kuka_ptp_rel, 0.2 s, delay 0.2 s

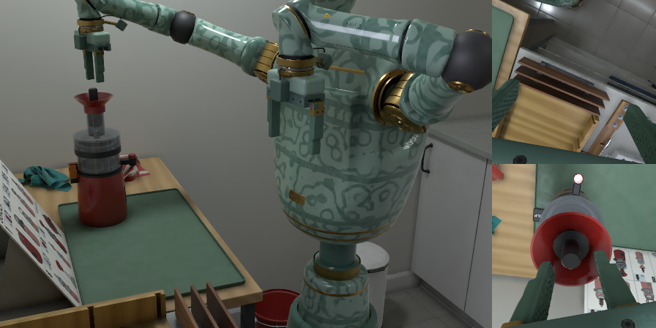R joints 126 65 -105 72 152 -138 49, 449 -513 425, 1 1 -100, -16 99 1, 42. L joints 137 53 -106 119 161 -117 103, 344 229 433, 0 0 -100, 0 100 0, 110. Torso joints 440. Base. Camera 1003 1070 775, -52 -78 -35, -84 55 1

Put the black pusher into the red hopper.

R: PTP_REL {A1 5.92, A2 5.06, A3 -2.95, A4 12.26, A5 4.52, A6 -2.35, A7 9.64}
L: PTP_REL {A1 -0.08, A2 0.01, A3 -0.01, A4 -0.10, A5 -0.04, A6 -0.02, A7 -0.09}
